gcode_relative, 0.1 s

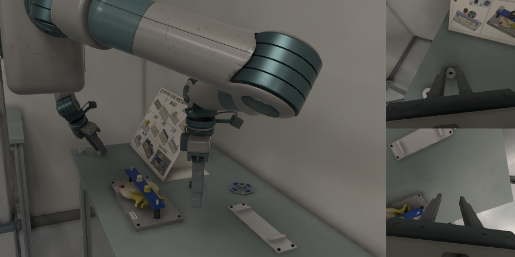R 353 -269 161, 0 0 -100, -49 -87 0, 52. L 271 500 21, 50 27 -82, 48 -88 0, 27. Base. Camera -20 -1011 592, 41 86 -30, 91 -42 4

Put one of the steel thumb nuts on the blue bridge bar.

T2 G91 G1 X0.3 Y-1.0 Z5.9 A0.0 B0.0 C0.0 S0.0
